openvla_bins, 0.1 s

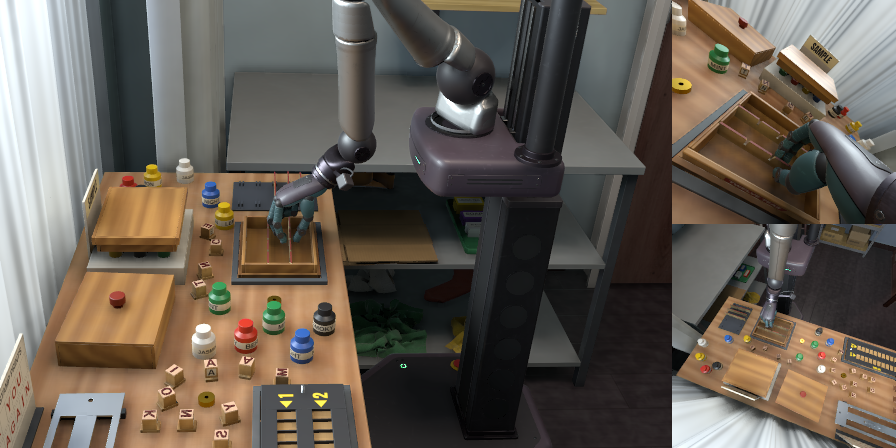R -94 24 1686, -12 88 45, -99 -7 -12, 12, tips 15 34 125, 24 60 125, 6 60 125, -10 41 60, -22 40 55. Base. Camera 1693, 5 -87 -50

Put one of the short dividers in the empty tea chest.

129 123 125 128 128 128 32 128 128 128 128 128 128 128 128 128 128 128 128 128 128 128 128 128 128
